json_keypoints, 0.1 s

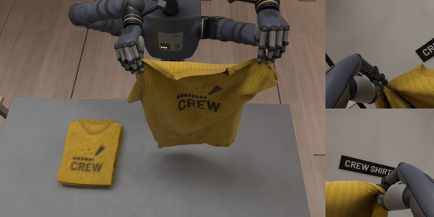R 579 -70 1493, 70 25 -67, 71 -29 64, 0, tips 16 38 125, 23 49 125, 8 48 126, -12 47 122, -28 49 109. L 587 279 1562, 73 -1 -68, -68 2 -73, 0, tips 12 -43 123, 24 -52 126, 4 -56 125, -12 -49 122, -28 -50 109. Base. Camera 1087 54 2179, -48 -6 -88, -5 100 -4
{"right": {"points": [495.3, -100.6, 1573.1, 572.3, -67.2, 1486.7, 586.6, -72.9, 1499.5], "thumb": [16.0, 38.4, 125.4], "index": [22.5, 49.3, 125.4], "middle": [7.6, 48.5, 125.7], "ring": [-12.4, 46.7, 122.0], "little": [-28.0, 48.9, 109.5]}, "left": {"points": [499.3, 279.5, 1644.3, 580.1, 279.0, 1554.9, 593.7, 278.6, 1569.5], "thumb": [11.9, -43.3, 122.6], "index": [23.5, -52.1, 125.9], "middle": [4.2, -55.5, 124.6], "ring": [-12.5, -48.8, 121.6], "little": [-27.6, -50.2, 109.5]}, "base": [0.0, 0.0, 0.000]}

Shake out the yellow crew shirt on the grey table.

{"right": {"points": [494.0, -98.3, 1594.8, 571.6, -69.8, 1507.3, 585.8, -74.5, 1520.7], "thumb": [19.5, 73.5, 108.1], "index": [18.3, 30.0, 116.5], "middle": [4.7, 39.1, 120.0], "little": [-27.5, 49.5, 109.5]}, "left": {"points": [495.9, 291.1, 1631.2, 575.1, 287.5, 1540.5, 589.0, 286.7, 1554.9], "thumb": [18.8, -69.8, 109.3], "index": [19.2, -34.6, 117.8], "middle": [4.6, -48.6, 121.6], "ring": [-12.9, -49.4, 121.2], "little": [-27.6, -50.1, 109.5]}}
